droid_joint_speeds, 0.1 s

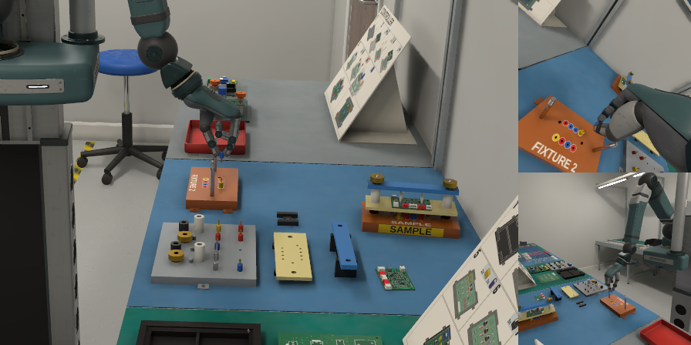R joints -79 34 134 -29 0, 130 452 100, 2 6 -100, 18 98 6, 0, tips 15 37 124, 17 56 125, 7 45 63. Torso joints 748. Base. Camera 1737 320 679, -93 12 -36, 11 99 4

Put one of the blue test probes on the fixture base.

[0.00, 0.37, -0.12, -0.24, 0.01, 0.99, 0.000, 0.000, 0.000, 0.000, 0.000, 0.000, 0.000, 0.000, 0.000, 0.001, 0.000, 0.000, 0.00]
